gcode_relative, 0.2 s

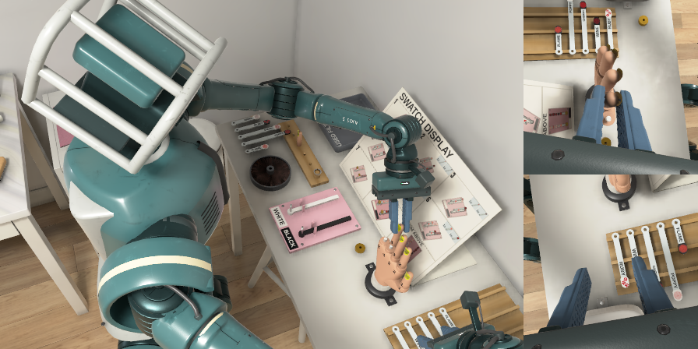R 535 -251 973, -12 52 -84, 98 22 0, 44. L 527 -25 1022, -1 -55 -84, -100 5 -1, 14. Base. Camera 147 -567 1930, 9 62 -78, 99 -14 0

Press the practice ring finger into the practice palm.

T2 G91 G1 X0.2 Y0.6 Z-0.3 A0.0 B0.0 C0.0 S0.0
